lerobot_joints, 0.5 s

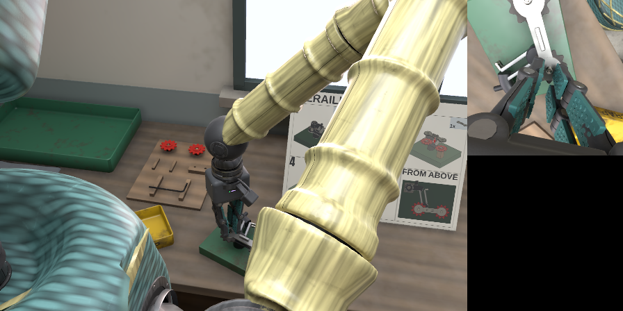R joints 126 24 32 124 -79 -40 47, 582 -117 95, 0 0 -100, -52 86 0, 15. Torso joints 664. Camera -182 -251 897, 77 12 -62, 15 -99 -1
{"j1.pos": 125.7, "j2.pos": 24.3, "j3.pos": 32.2, "j4.pos": 124.3, "j5.pos": -78.9, "j6.pos": -40.3, "j7.pos": 46.6, "grip.pos": 13, "t1.pos": 663.5}

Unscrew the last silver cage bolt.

{"j1.pos": 129.8, "j2.pos": 19.5, "j3.pos": 25.6, "j4.pos": 124.6, "j5.pos": -73.1, "j6.pos": -33.3, "j7.pos": 103.2, "grip.pos": 13, "t1.pos": 663.2}
